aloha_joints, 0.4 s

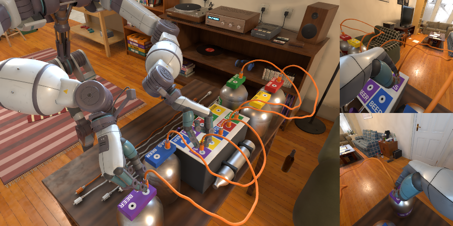R joints 106 50 -93 83 41 -59 121, 959 -362 265, 48 30 -83, 52 -86 -1, 0, tips 20 44 153, 24 74 156, 9 56 78. L joints 92 8 -75 67 18 -76 122, 974 -108 218, 46 -35 -82, -65 -76 -4, 0, tips 20 -44 153, 24 -74 155, 9 -56 78. Torso joints 479. Base. Camera 1249 -584 781, -51 59 -63, 76 65 -1
[1.604, 0.134, -1.309, 1.168, 0.306, -1.318, 2.133, 0.00, 0.020, -0.044, 0.153, 0.024, -0.074, 0.155, 0.009, -0.056, 0.078, 1.857, 0.865, -1.620, 1.452, 0.714, -1.032, 2.114, 0.00, 0.020, 0.044, 0.153, 0.024, 0.074, 0.156, 0.009, 0.056, 0.078, 0.479, 0.000, 0.000, 0.000]

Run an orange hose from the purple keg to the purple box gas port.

[1.600, 0.134, -1.309, 1.164, 0.301, -1.311, 2.136, 0.00, 0.023, -0.062, 0.147, 0.027, -0.056, 0.148, 0.009, -0.056, 0.078, 1.854, 0.864, -1.621, 1.448, 0.707, -1.027, 2.112, 0.00, 0.024, 0.066, 0.146, 0.028, 0.051, 0.147, 0.009, 0.056, 0.078, 0.480, 0.000, 0.000, 0.000]
